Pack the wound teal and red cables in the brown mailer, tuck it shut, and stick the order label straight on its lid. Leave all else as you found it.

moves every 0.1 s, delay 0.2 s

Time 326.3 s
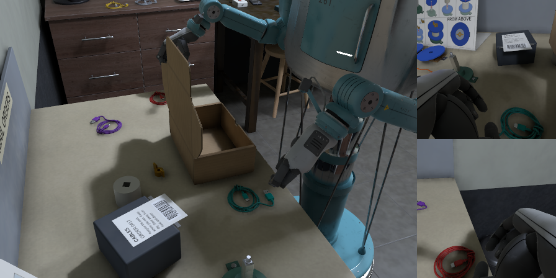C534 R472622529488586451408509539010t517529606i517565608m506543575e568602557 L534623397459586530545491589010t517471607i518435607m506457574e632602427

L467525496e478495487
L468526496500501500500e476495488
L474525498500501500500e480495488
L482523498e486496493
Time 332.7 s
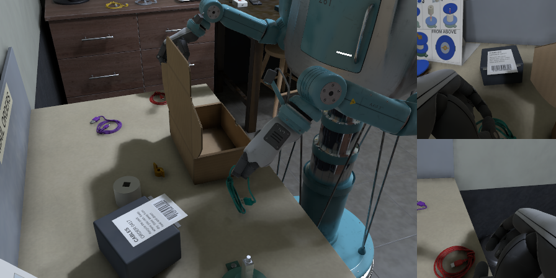C534 R472622529488586451408509539010t517529606i517565608m506543575e568602558 L516617395460586531548491587000t518462606i519449608m506455563e616597414

L495463520494498496500e479488487
L494457523493498495500e472484485
L494455526494498496500e467481486
L493457528496498497500e467476484
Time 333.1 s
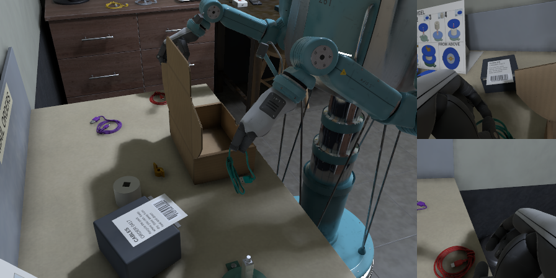C534 R472622529488586451408509539010t517529606i517565608m506543575e568602558 L514604401463590523545496589000t518462606i519449608m506455563e610594412

L492462530498499498500e467472484
L490473535e469474489
L488485540499500499500e470478497
L486498544e472481503
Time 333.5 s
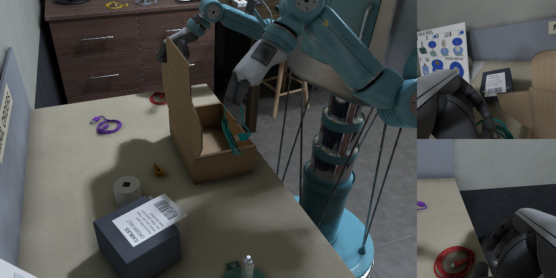C534 R472622529488586451408509539010t517529606i517565608m506543575e568602557 L511587413466592517543499590000t518462606i519449608m506455563e596585406

L485506547500500499500e474486512
L484510548500500499500e475493523
L484511548e478498531
L485514545499500500500e481496528
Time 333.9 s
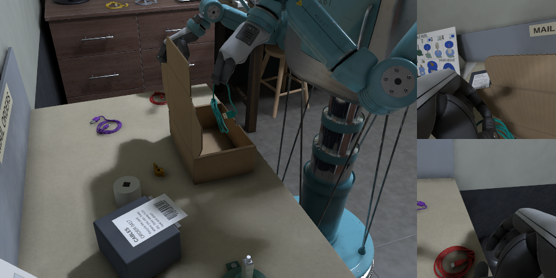C534 R472622529488586451408509539010t517529606i517565608m506543575e568602558 L505587432467593516542500591000t518462606i519449608m506455563e584577407

L487519539e483490517
L491529526e489489503
L495539513e495491494
L498546504e502498492
